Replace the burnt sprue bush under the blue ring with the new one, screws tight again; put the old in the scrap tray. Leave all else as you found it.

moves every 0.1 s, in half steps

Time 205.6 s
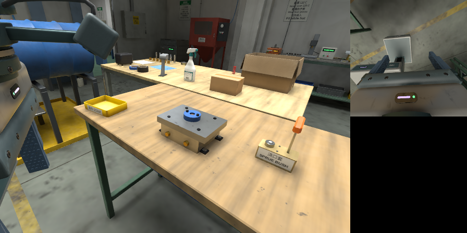C527 R464541278500600500547500412110e388438288

hold
B504500500
B516500500
B531500500
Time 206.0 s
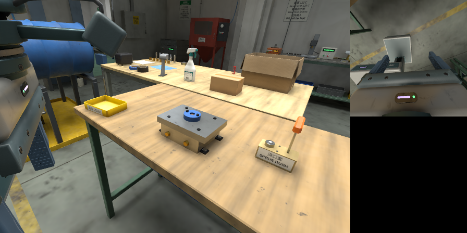C527 R467541279501600500547500412110e390438290

B546500500
B556500500
B561500499
B560500499
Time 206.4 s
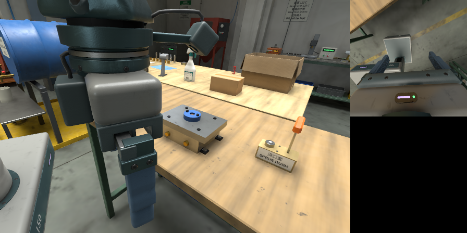C527 R488541291500600500547500412110e409438300

B555500499
B546500500
B532500500
B516500500
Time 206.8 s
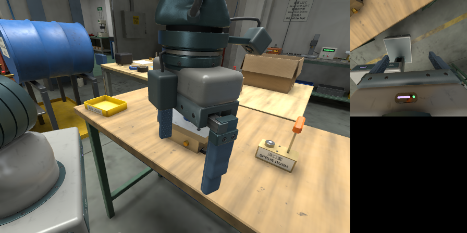C527 R503542299500600500547500412110e426438309

hold
hold
hold
hold
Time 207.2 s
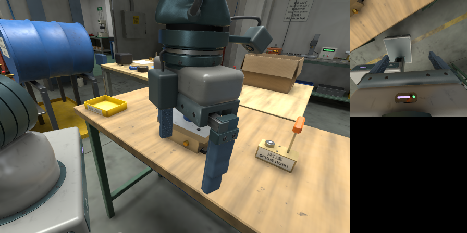C527 R503541299500600500547500412110e427438309

hold
hold
R526502515500496500500
R556504532500492500500
R586506550500488500500
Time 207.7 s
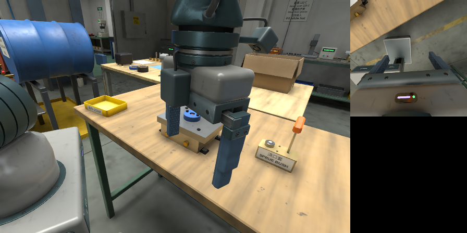C527 R508542302500600500550500413110e432439310

R601506559500486500500
R610506564500486500500
R612506564500486500500
R612506564500486500500
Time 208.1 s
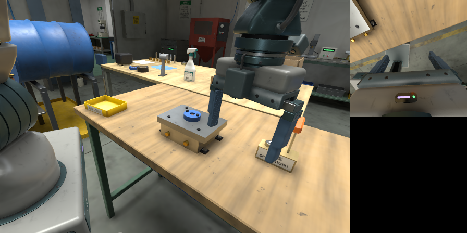C527 R530543314499600500558500419110e452443312

R610506564500486498500
R610506564502484498500
R610506564502484498500
R612506564500486498500
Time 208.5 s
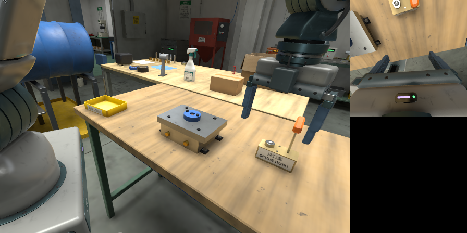C527 R553544328500600500567500425110e472453316

R612508564500486498500
R610508564500484500500
R606506560500484500500
R582504547500490498500
